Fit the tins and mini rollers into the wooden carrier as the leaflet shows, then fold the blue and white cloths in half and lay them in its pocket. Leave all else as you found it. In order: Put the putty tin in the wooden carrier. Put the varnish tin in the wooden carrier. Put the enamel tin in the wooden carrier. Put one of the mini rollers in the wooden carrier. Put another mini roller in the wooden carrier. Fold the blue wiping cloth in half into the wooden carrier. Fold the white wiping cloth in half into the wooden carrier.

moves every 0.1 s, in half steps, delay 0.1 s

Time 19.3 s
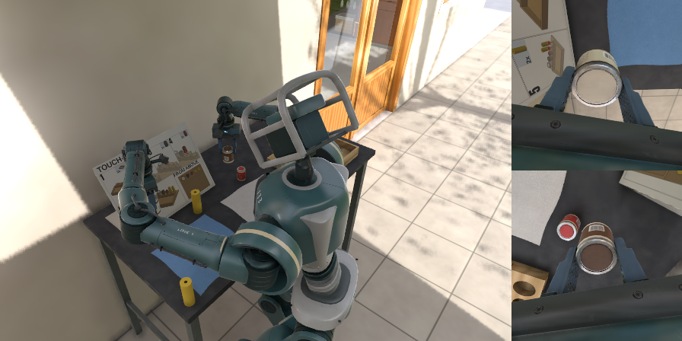C537 R465717576500600500400500507044e539674570 L404707485500600500555500417055e423656412

B500499499
B500496495
B500492489
L501498503499500502500 B499487483
B499483478
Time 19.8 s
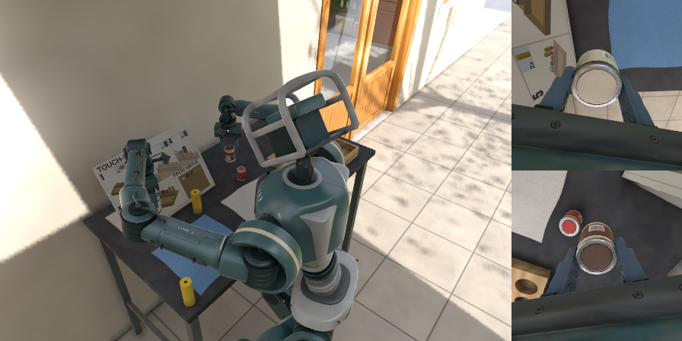C537 R468717579500600500400500509044e542674572 L406707488501600500554500416055e424656416

L502498501 B499479473
B499476469
B499472464
B499469461
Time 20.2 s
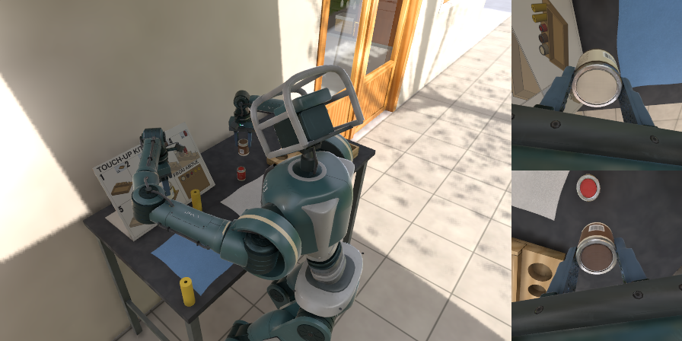C537 R484717591500600500401500517044e557674578 L414707506500600500547500412055e427656432

R502500501 B499467458
B498466455
B498465454
B498463453
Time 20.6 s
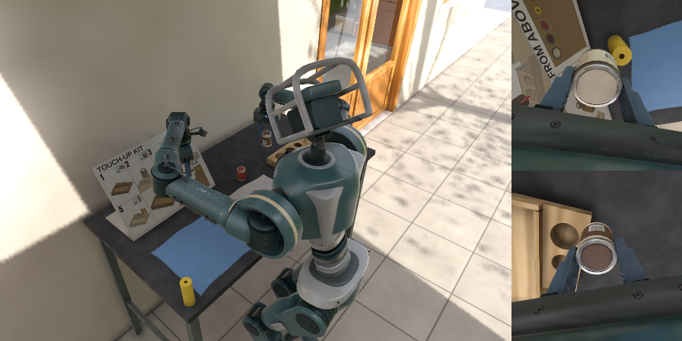C537 R512717609500600500404500529044e582674587 L431707534500600500535500406055e434656459

B498463453
B498463453
B498465454
B499466455
